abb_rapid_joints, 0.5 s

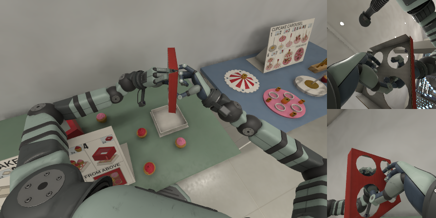R joints 62 44 110 121 -9 -4 -47, 424 60 374, -25 97 -3, 79 22 57, 40, tips 13 4 97, 12 75 98, 5 37 63, -9 33 55. L joints 66 56 102 110 -31 -48 -121, 430 53 377, 25 -97 0, 56 14 -82, 26, tips 13 -13 91, 14 -66 90, 5 -37 56, -9 -35 50. Torso joints 785. Base. Head 14 55. Camera 125 18 657, 56 14 -82, 24 -97 0
T_ROB_R: MoveAbsJ [61.8,43.7,109.5,121.1,-8.6,-3.6,-47.2], vmax, fine, tool0;
T_ROB_R: g_MoveTo 39.7;
T_ROB_R: Set_thumb [12.8,3.7,96.8];
T_ROB_R: Set_index [12.3,75.4,97.5];
T_ROB_R: Set_middle [5.2,36.5,62.5];
T_ROB_R: Set_ring [-8.7,33.3,55.4];
T_ROB_L: MoveAbsJ [65.9,56.2,102.0,109.8,-30.7,-48.4,-121.0], vmax, fine, tool0;
T_ROB_L: g_MoveTo 25.5;
T_ROB_L: Set_thumb [13.3,-12.9,90.8];
T_ROB_L: Set_index [13.8,-65.6,90.4];
T_ROB_L: Set_middle [5.1,-36.5,56.1];
T_ROB_L: Set_ring [-8.6,-34.9,50.1];
Set_torso [784.6];
Set_base [0.0,0.0,0.0];
Set_head [14.0,54.9];

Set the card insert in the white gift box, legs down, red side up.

T_ROB_R: MoveAbsJ [62.3,43.6,109.5,121.1,-8.2,-2.7,-47.2], vmax, fine, tool0;
T_ROB_R: g_MoveTo 28.2;
T_ROB_R: Set_thumb [12.8,12.1,90.4];
T_ROB_R: Set_index [13.3,65.8,91.1];
T_ROB_R: Set_middle [5.1,36.1,62.6];
T_ROB_R: Set_ring [-8.7,33.3,55.3];
T_ROB_L: g_MoveTo 10.4;
T_ROB_L: Set_thumb [14.1,-17.2,90.2];
T_ROB_L: Set_index [14.2,-61.4,89.5];
T_ROB_L: Set_middle [5.1,-36.5,56.2];
T_ROB_L: Set_ring [-8.6,-34.9,50.2];
Set_base [-0.2,0.1,0.0];
Set_head [13.9,54.7];
